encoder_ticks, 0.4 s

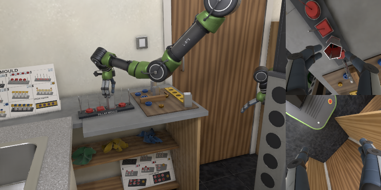R joints -37 -42 129 -4 -108 -2, 180 -159 824, 26 16 -95, 72 62 30, 126, tips 0 -75 146, 12 74 147, -12 74 147. L joints 37 37 67 39 -95 107, 612 532 969, 0 1 -100, 73 -69 -1, 58, tips 0 38 145, 12 -37 146, -12 -37 147. Torso joints 678. Base. Camera -605 881 1384, 86 -39 -33, -43 -90 -6
1624,1565,3515,2007,814,2021,126,0,-75,146,12,74,147,-12,74,147,2465,2473,2814,2490,969,3263,58,0,38,145,12,-37,146,-12,-37,147,678,0,0,2048

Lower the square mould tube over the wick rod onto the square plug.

1624,1564,3515,2007,814,2021,126,0,-75,146,12,74,147,-12,74,147,2434,2419,3013,2475,888,3409,59,0,38,145,12,-37,147,-12,-37,147,677,0,0,2048
